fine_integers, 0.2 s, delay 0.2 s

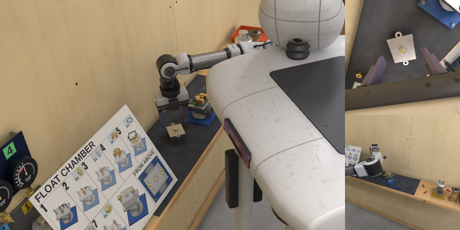R 609 219 70, 0 -1 -100, 0 -100 1, 72. Base. Camera -643 448 1004, 80 -14 -58, -25 -96 -10
60858,21905,7049,31358,9,25,7226,0,0,0

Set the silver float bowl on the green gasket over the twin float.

60887,21901,2983,31358,153,32,7226,7,-12,0
